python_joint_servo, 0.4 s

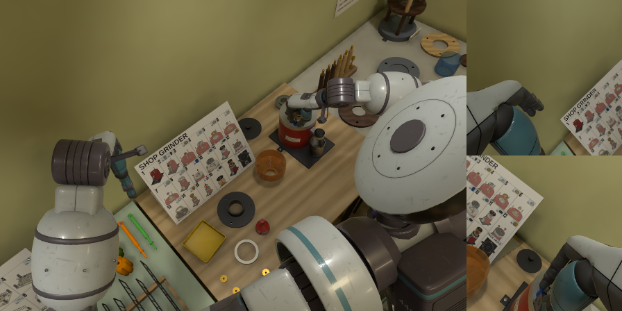R joints 78 56 -59 130 45 -70 44, 622 -131 191, 6 3 -100, 90 43 7, 2, tips 22 42 153, 24 74 156, 9 55 79. L joints 33 83 33 124 86 -95 30, 517 480 509, 0 0 -100, -100 0 0, 119, tips 21 14 152, 30 -130 154, 6 -130 154. Torso joints 448. Base. Camera -4 361 1208, 51 -18 -85, -45 -89 -9
right.servo_j([1.358, 0.983, -1.035, 2.271, 0.792, -1.220, 0.762])
right.gripper.move(0.002)
right.move_thumb(0.022, 0.042, 0.153)
right.move_index(0.024, 0.074, 0.156)
right.move_middle(0.009, 0.055, 0.079)
left.servo_j([0.569, 1.444, 0.574, 2.161, 1.499, -1.659, 0.521])
left.gripper.move(0.119)
left.move_thumb(0.021, 0.014, 0.152)
left.move_index(0.030, -0.130, 0.154)
left.move_middle(0.006, -0.130, 0.154)
torso.move(0.448)
base.move(0.000, 0.000, 0.000)

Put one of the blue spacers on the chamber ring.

right.gripper.move(0.006)
right.move_thumb(0.022, 0.038, 0.153)
right.move_index(0.023, 0.078, 0.156)
